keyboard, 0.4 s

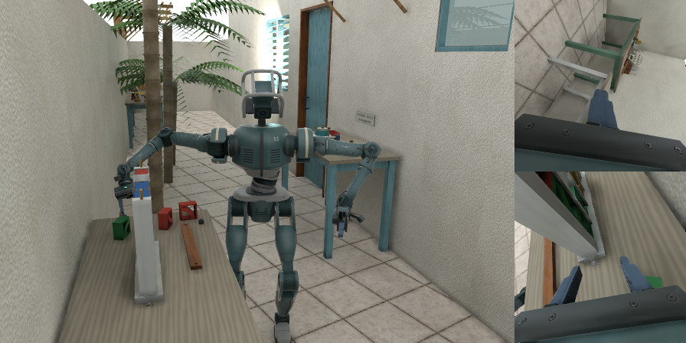R -595 704 1842, 29 70 -66, -96 20 -21, 64. L 366 758 1682, -24 34 -91, -10 -94 -33, 0. Base. Camera 865, 0 27 96, 100 0 0

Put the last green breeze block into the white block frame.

R> a8 w14 i20 q2 j2
